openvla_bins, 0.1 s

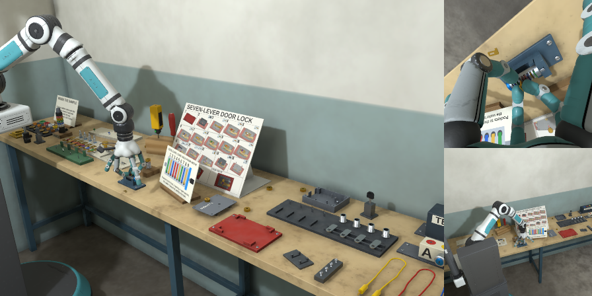R -361 106 1772, 4 94 35, 68 -28 67, 11, tips 0 -13 132, 105 -34 135, 8 11 132, -8 11 132, -105 -34 135. Base. Camera 750, -5 -94 -35

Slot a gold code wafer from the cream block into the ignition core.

128 129 128 128 128 128 18 128 128 128 128 128 128 128 128 128 128 128 128 128 128 128 128 128 128
